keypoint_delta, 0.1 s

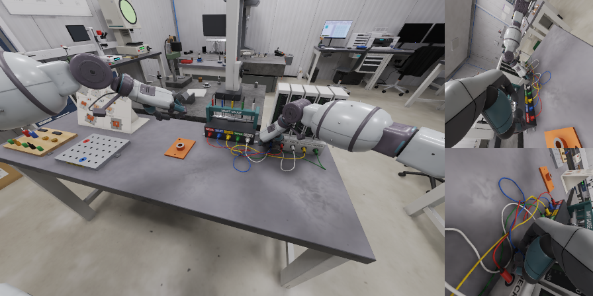R 259 503 612, 35 87 36, -94 31 16, 0, tips 28 45 134, 27 72 137, 9 56 79. L -186 283 509, 15 86 50, -99 16 1, 9, tips 25 -37 133, 26 -79 135, 9 -54 93. Base. Camera 535, 0 65 76, 100 0 0

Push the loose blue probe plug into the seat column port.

R503497500498495512498495511t500525484i506475482m500499501 L500500500495501500504499500t500501500i500500500m500500499
